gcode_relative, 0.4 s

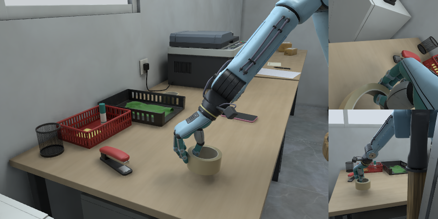R 705 327 64, 1 1 -100, 82 58 2, 5, tips 15 31 124, 20 52 125, 4 50 125, -12 47 122, -28 49 109. Camera 422 1000 483, 44 -83 -35, -89 -46 -2

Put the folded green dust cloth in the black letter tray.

G91 G1 X1.7 Y-34.1 Z-20.6 A0.0 B0.0 C0.0 S0.0
